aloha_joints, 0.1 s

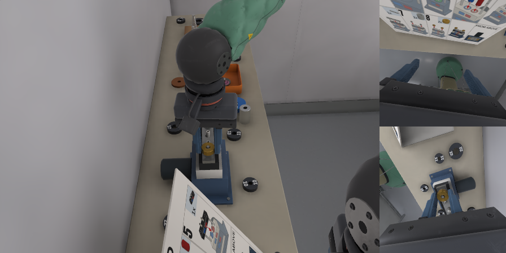R joints 132 26 -123 101 -55 74 146, 743 -50 156, 0 0 -100, 100 6 0, 27. L joints 120 60 -89 125 -62 103 -112, 553 264 233, 0 0 -100, 0 -100 0, 110. Torso joints 466. Camera 666 402 633, 18 -72 -67, -98 -17 -8
[2.091, 1.055, -1.553, 2.176, -1.090, 1.802, -1.961, 1.00, 2.300, 0.458, -2.143, 1.765, -0.965, 1.294, 2.541, 0.25, 0.466]

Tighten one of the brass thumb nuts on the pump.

[2.091, 1.054, -1.552, 2.176, -1.090, 1.802, -1.960, 1.00, 2.302, 0.458, -2.146, 1.765, -0.962, 1.292, 2.559, 0.00, 0.466]
